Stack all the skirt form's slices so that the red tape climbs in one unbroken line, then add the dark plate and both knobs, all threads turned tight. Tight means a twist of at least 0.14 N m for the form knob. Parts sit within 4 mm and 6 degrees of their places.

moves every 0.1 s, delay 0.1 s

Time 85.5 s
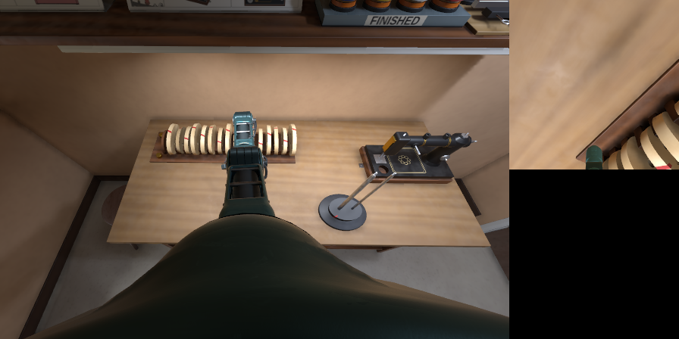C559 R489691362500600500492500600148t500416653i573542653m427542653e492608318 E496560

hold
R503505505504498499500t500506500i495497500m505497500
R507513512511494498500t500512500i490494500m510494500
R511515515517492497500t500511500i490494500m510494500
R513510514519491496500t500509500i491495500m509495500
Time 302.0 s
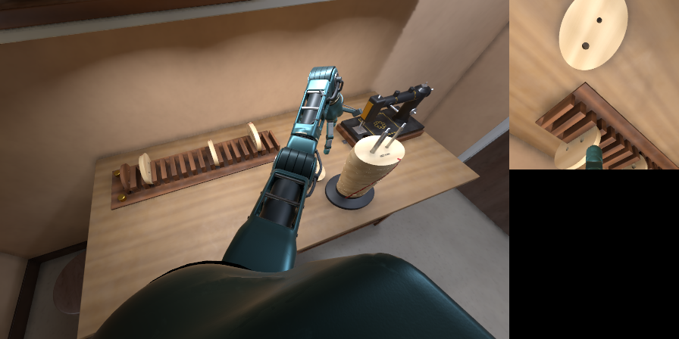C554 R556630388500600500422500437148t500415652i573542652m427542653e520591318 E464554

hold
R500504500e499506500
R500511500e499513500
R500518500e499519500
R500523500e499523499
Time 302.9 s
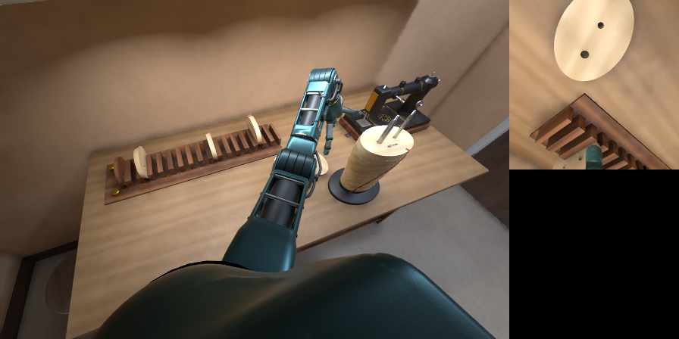C554 R556632388500600500422500437148t500415652i573542652m427542653e520592318 E464554

R500522500e499524500
R499523500e499524500
R499523500e499524500
R500521500e500523500
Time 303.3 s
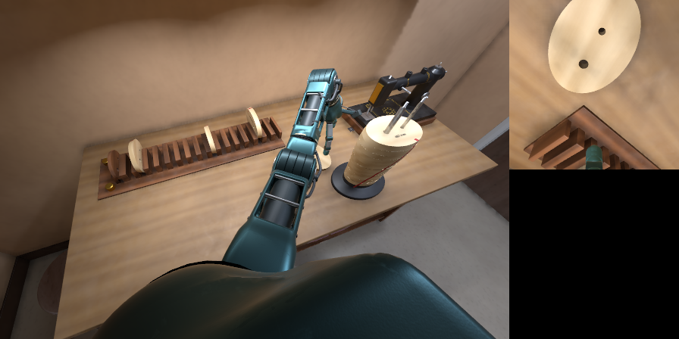C554 R556632389500600500422500437148t500415652i573542652m427542653e520592318 E464554

R500517500e500521500
R500510499e500514501
hold
hold
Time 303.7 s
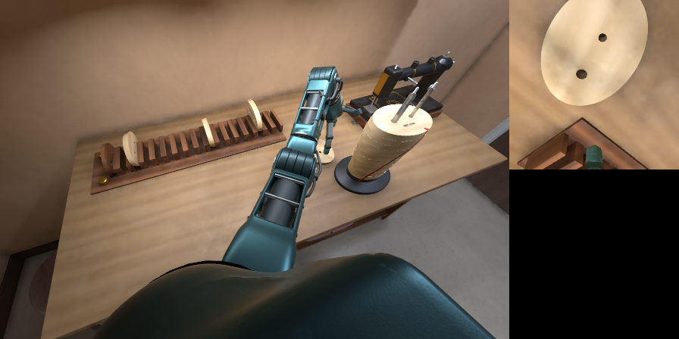C554 R556630388500600500422499437148t500415652i573542652m427542653e520592318 E464554

hold
R500501500
hold
Rt500494498i505503498m494503497
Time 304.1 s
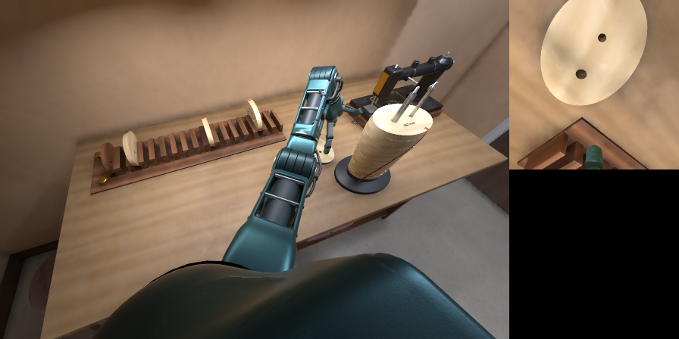C554 R556630388500600500422500437148t500415652i573542652m427542653e520592318 E464554

hold
R500500500t500495498
Ri502501499
hold
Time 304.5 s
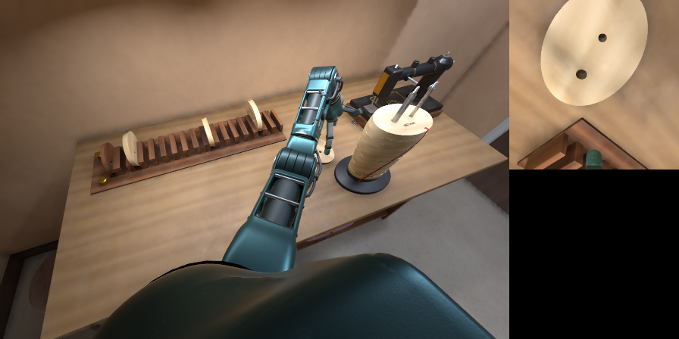C554 R556630388500600500422500437148t500410650i578545650m422545650e520591318 E464554

hold
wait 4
R500510499500499499500
R501520499
R501525499500499500500
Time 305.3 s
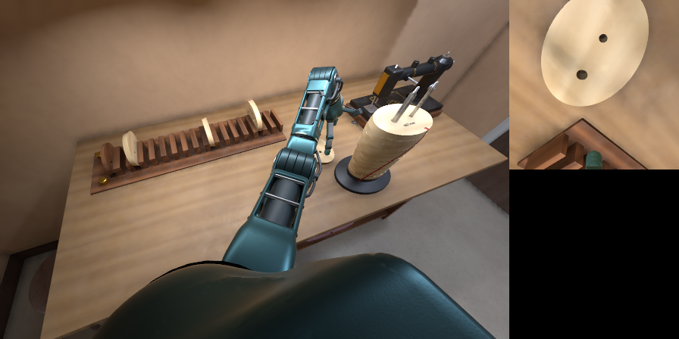C554 R556632388500600500422500437148t500409650i578545650m422545650e520592318 E464554

R501524499500499500500
R500525499
R500525499
R500523500
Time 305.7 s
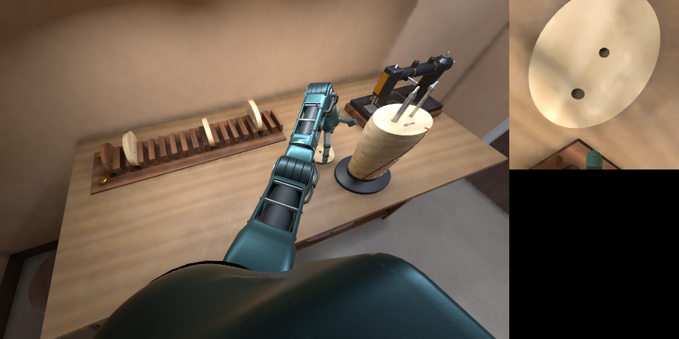C554 R557642388500600500423500436148t500409650i578545650m422545650e519597316 E464554

R500520500
R500512500
hold
hold
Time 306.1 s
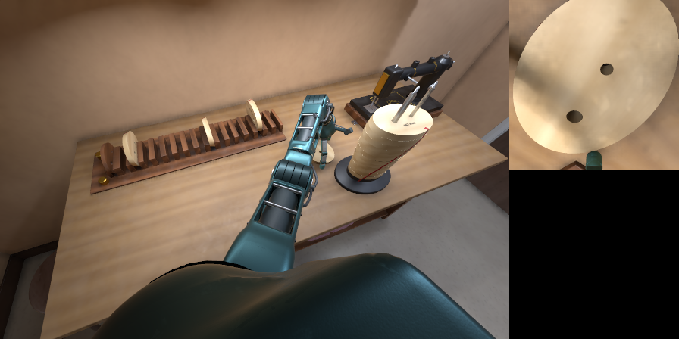C554 R557650388500600500423500436148t500409650i578545650m422545650e519599315 E464554

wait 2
Rt500503501i493496503m507496503
Rt500502500i490494503m510494503
Rt500516506i480488507m520488507
Rt500529510i480488506m520488506
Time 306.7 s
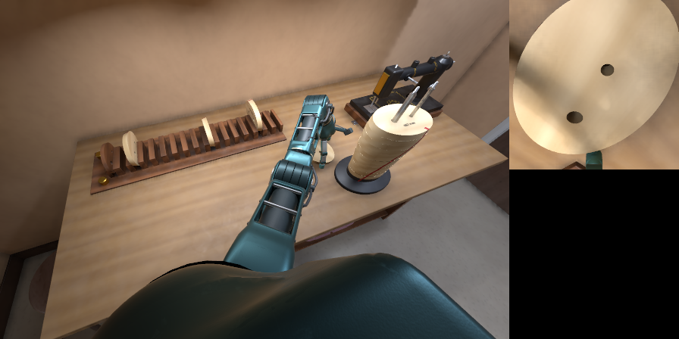C554 R557650388500600500423500436148t500411651i573542652m427542652e519599315 E464554

Rt500530508i480488504m520488504
Rt500530506i479488503m521488503
Rt500530505
hold
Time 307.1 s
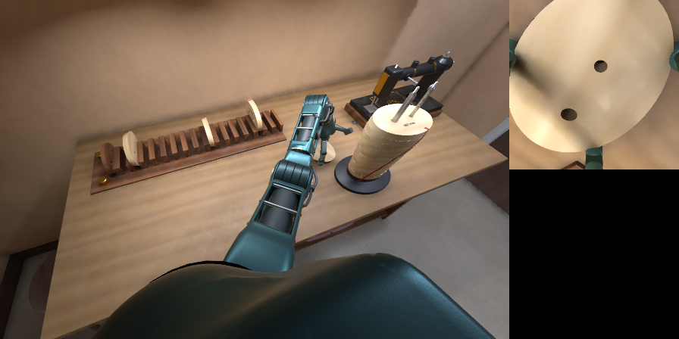C554 R557650388501600500423501436129t500424656i562536656m438536656e519599316 E464554

Rt500531505
Rt500532505
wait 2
R499501499
R499497499e501495500
R499491500e501488500
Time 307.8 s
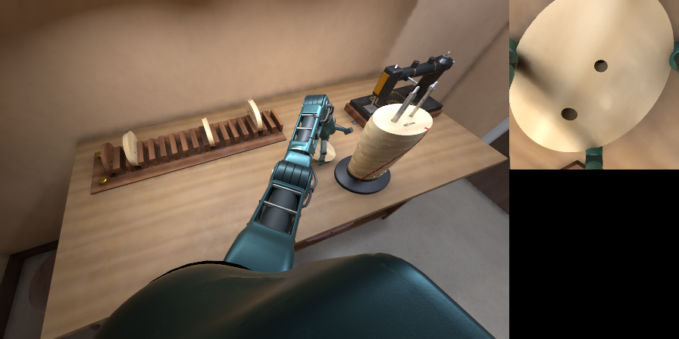C554 R557650388501600501423501436130t500423657i562536656m438536656e519599315 E464554

R500483500e501482500
R500475500e501479500
R500473500e501479500
R500478500e500481500
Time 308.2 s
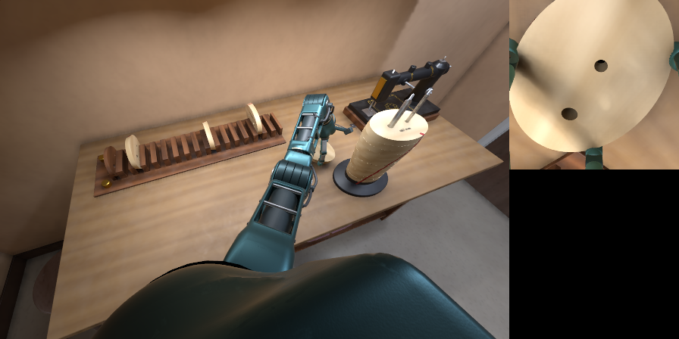C554 R556649388501600500423500436130t500423657i562536656m438536656e519599315 E464554

R500483500e500482499
R500482500e500482499
R500481500e500482499
R500481500e500482499
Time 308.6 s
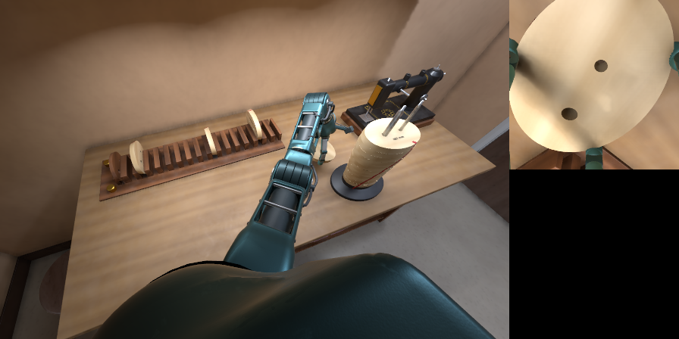C554 R557648388500600500423500436130t500423657i562536656m438536656e519598315 E464554

R500482499e500482499
R500481500e500481499
R500482500e500482499
R500482500e500482499
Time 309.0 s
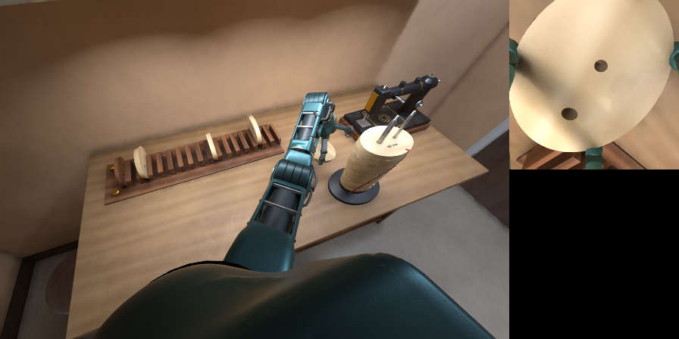C554 R557648388500600500423500436130t500423657i562536656m438536656e519598315 E464554

R500482500e500482499
R500482500e500482499
R500481500e500482499
R500482500e500483499
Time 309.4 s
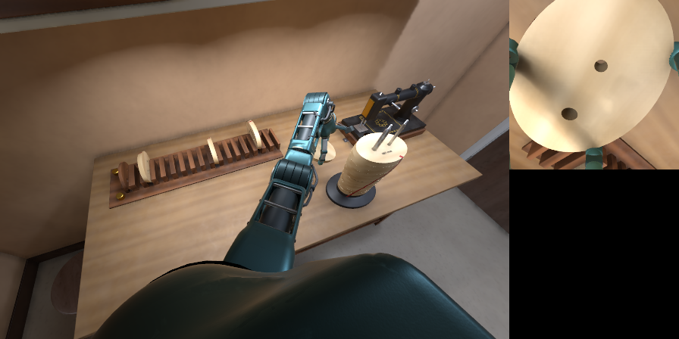C554 R557648388500600500423500436130t500423657i562536656m438536656e519598316 E464554

R499482500e500483499
R499482500e500483499
R500483500e500483499
R500484499e500483499
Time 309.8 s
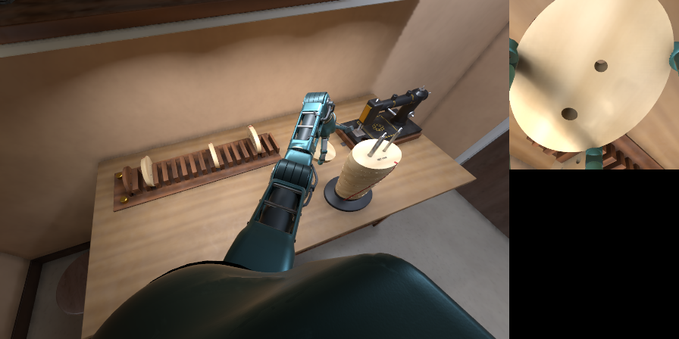C554 R557648388500600500423500436130t500423657i562536656m438536656e519598316 E464554

R500485499e500482499
R500489500e500485499
R500495500e500492499
hold
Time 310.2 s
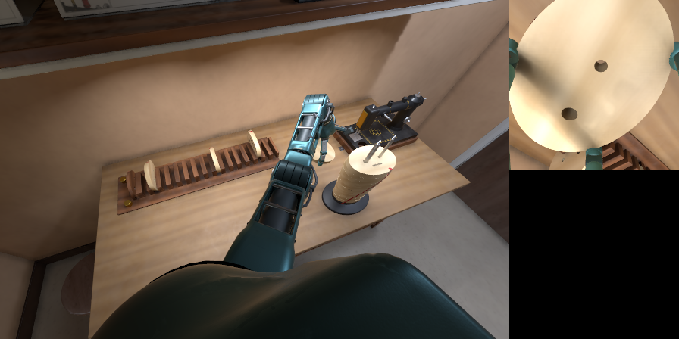C554 R557650388500600500423500436130t500423657i562536656m438536656e519599315 E464554

hold
hold
hold
R487507495501506506500
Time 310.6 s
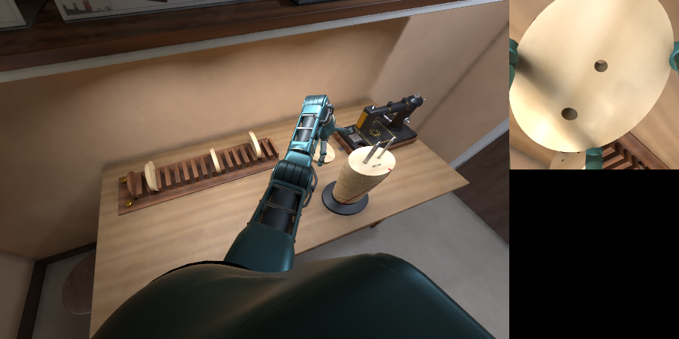C554 R557650388500600500423500436130t500423657i562536656m438536656e519599315 E464554

R472517491501514512500
R460525487501520516500
R455526486501524517500
R452525485500526518500
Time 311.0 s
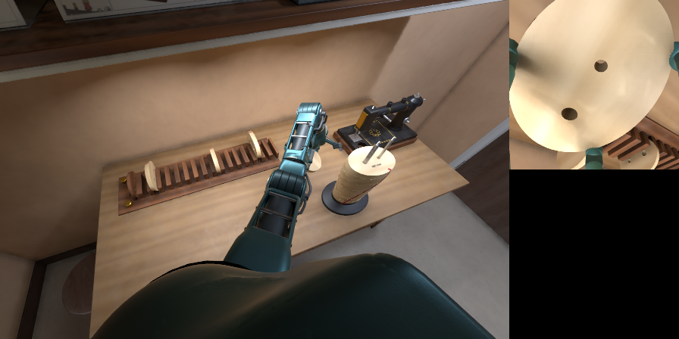C554 R544658384483598503412486454130t500423657i562536656m438536656e516605313 E464554

R451520486499526517500
R451516487499527517500
R449514488500528516500
R447511488500528516500
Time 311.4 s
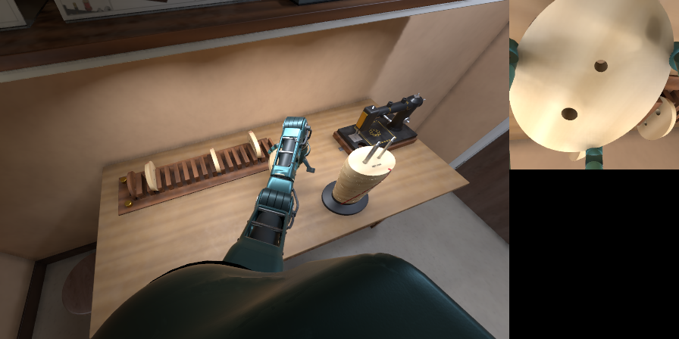C554 R522667378462591514407463491130t500423657i562536656m438536656e510616307 E464554

R444509489500528515500
R442507489500528515500
R440506487500528515500
R438505485500528514500
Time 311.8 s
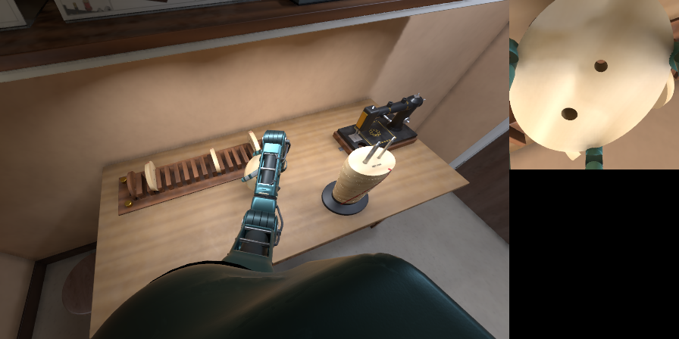C554 R498670374453582533422444527130t500423657i562536656m438536656e501627298 E464554

R437506483500529514500
R437507479500529514500
R439507476500529514500
R443507472498529514500
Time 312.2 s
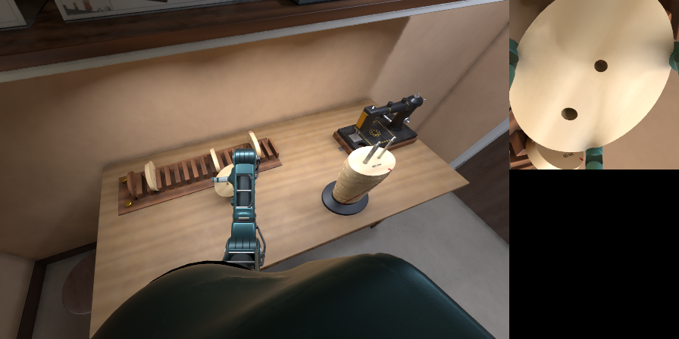C554 R471673366456573553452431554130t500423657i562536656m438536656e491637284 E464554

R448506468496528515500
R454505463494528514500
R458504459491527514500
R464504454487526513500
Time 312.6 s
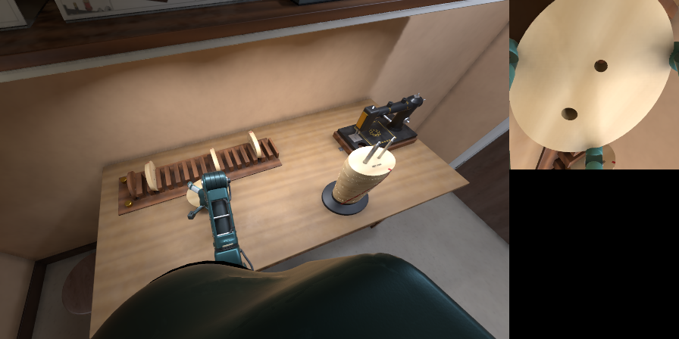C554 R450675352468569564492430571130t500423657i562536656m438536656e485643269 E464554

R468503449484525512500
R472503444482524510500
R475504441480523508500
R478506438478522506500
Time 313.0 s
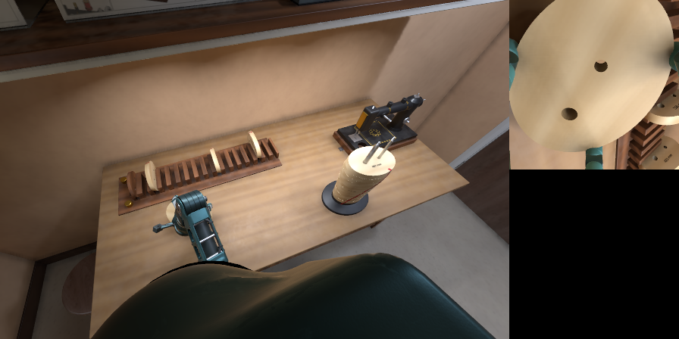C554 R437677329479579557530450581130t500423657i562536656m438536656e484646257 E464554

R481507436476520505500
R483508435475519502500
R486509435475518500500
R488509436475517499500
